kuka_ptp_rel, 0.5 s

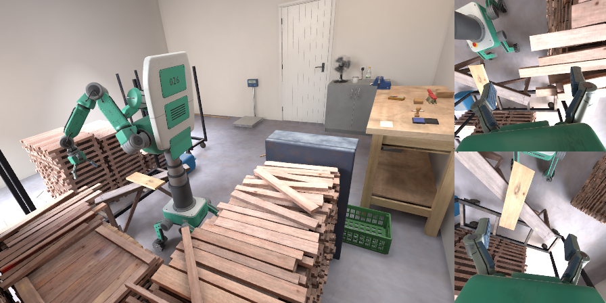R joints 116 8 74 103 113 73 -93, 401 13 931, 0 0 -100, 0 100 0, 116. L joints 152 -8 -41 127 29 -49 -63, 304 456 943, -16 -7 -99, 7 99 -8, 116. Torso joints 232. Base. Camera -1050 1192 1568, 40 -81 -43, -91 -39 -11

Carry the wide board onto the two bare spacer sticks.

R: PTP_REL {A1 -0.09, A2 -0.01, A3 -0.11, A4 0.11, A5 -0.15, A6 -0.16, A7 0.10}
L: PTP_REL {A1 -7.14, A2 12.48, A3 18.81, A4 0.07, A5 -24.41, A6 -0.87, A7 15.14}
SET_torso({t1 1.6})
